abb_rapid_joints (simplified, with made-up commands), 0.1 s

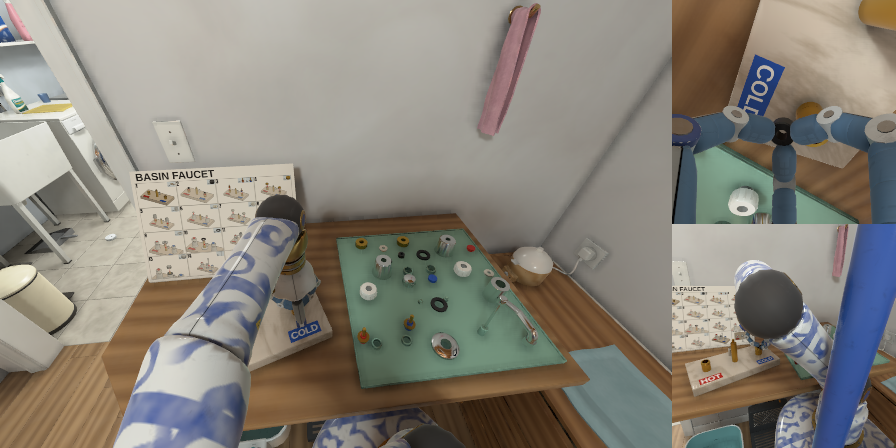R joints 73 -47 71 116 44 84 -24, 350 177 82, 2 -1 -100, 99 16 2, 13, tips 0 -16 133, 13 7 132, -12 7 132. Torso joints 375. Base. Camera 25 139 571, 77 -11 -62, -14 -99 0
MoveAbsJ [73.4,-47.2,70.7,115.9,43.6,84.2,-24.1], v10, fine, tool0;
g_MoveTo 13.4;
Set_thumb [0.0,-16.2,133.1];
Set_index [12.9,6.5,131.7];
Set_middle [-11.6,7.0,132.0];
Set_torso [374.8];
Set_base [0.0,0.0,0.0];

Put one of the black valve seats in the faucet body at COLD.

MoveAbsJ [71.3,-47.2,70.7,120.1,44.5,82.3,-25.0], v200, fine, tool0;
g_MoveTo 0.0;
Set_thumb [0.0,-11.3,129.8];
Set_index [9.3,2.6,128.7];
Set_middle [-8.7,4.2,130.0];
Set_base [-0.1,0.1,0.0];
